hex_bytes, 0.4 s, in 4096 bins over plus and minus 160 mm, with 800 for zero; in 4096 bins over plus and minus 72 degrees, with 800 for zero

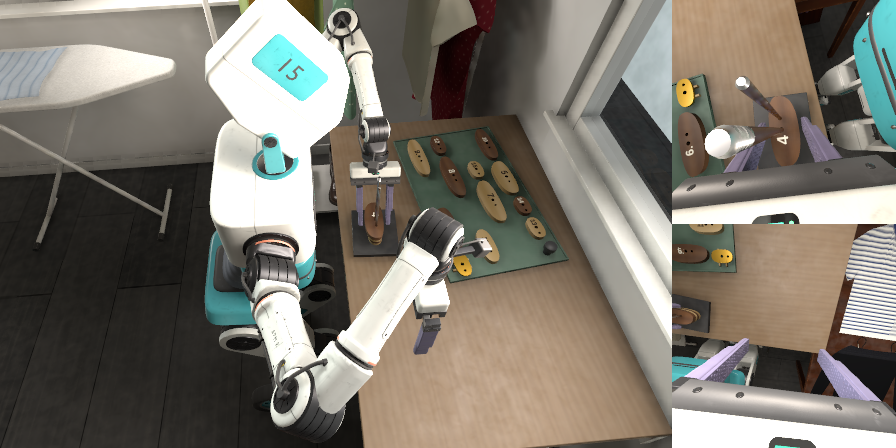R 132 774 360, 0 100 0, 8 0 -100, 128. L 88 992 745, 1 92 -39, -100 0 -3, 64. Base. Camera 1866, -1 80 59, 100 2 0

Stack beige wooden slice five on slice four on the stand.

8008008008008008000007D07F874D8008008007FF800800800
